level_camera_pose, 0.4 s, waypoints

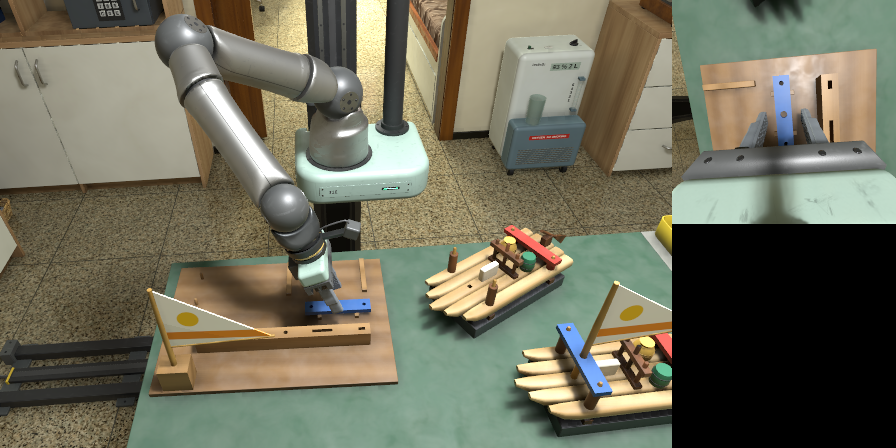R -21 723 660, 34 94 2, 4 0 -100, 48. Camera 780, -2 64 77, 100 3 0
R495681415534594502504500400048

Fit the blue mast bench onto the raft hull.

R495687415533594500504499400048
